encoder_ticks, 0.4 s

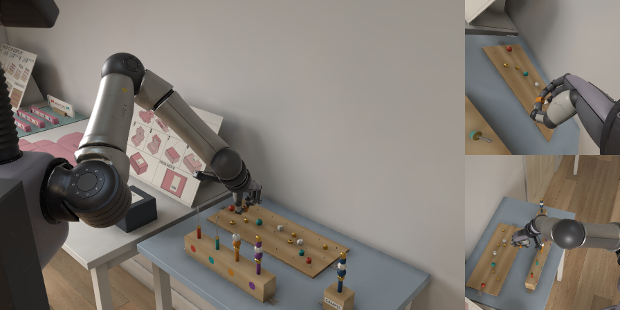R joints 127 -10 -49 125 -55 44 71, 415 -377 129, 1 0 -100, 91 -42 1, 5, tips 14 25 91, 15 49 92, 6 37 59, -8 35 53. Torso joints 786. Base. Camera -625 -527 764, 90 16 -41, 17 -99 -1
3499,1938,1496,3469,1428,2544,2853,5,14,25,91,15,49,92,6,37,59,-8,35,53,786,0,0,2048

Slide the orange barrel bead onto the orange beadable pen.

3580,1977,1362,3625,1292,2725,2655,2,14,27,90,15,47,92,5,37,60,-8,35,53,786,0,0,2048
